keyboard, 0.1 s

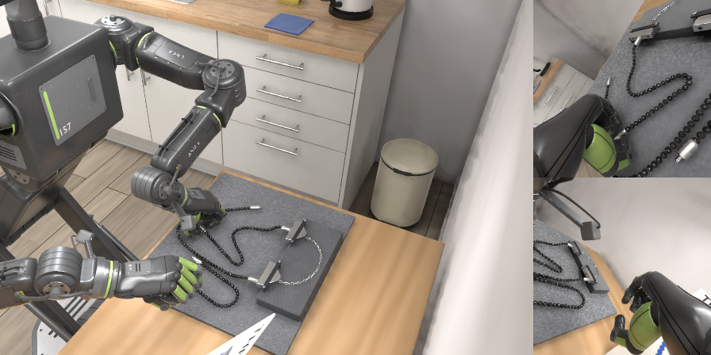R -124 731 538, 52 85 0, 82 -50 28, 9, tips 17 29 106, 18 64 108, 6 43 74, -10 40 66, -21 39 60. L -127 834 798, -6 100 8, -80 0 -60, 9, tips 17 -30 106, 18 -64 107, 7 -43 74, -10 -40 66, -22 -39 60. Base. Camera 830, 1 64 77, 100 -2 0

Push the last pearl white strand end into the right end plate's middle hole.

L> x6
